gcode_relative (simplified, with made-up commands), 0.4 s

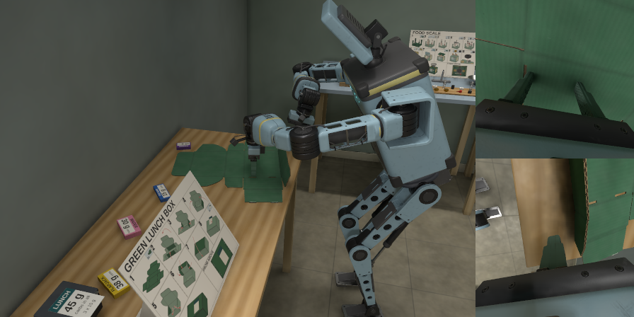R 375 -151 51, 30 1 -95, 95 1 30, 0. L 556 59 15, 1 0 -100, 1 -100 0, 74. Base. Camera 550 1523 904, 4 -87 -50, -100 -4 -2

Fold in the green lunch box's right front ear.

T1 G91 G1 X12.0 Y0.8 Z-24.0 A0.0 B-4.1 C0.0 S0.1
T2 G91 G1 X0.0 Y0.0 Z0.0 A0.0 B0.0 C0.0 S74.0
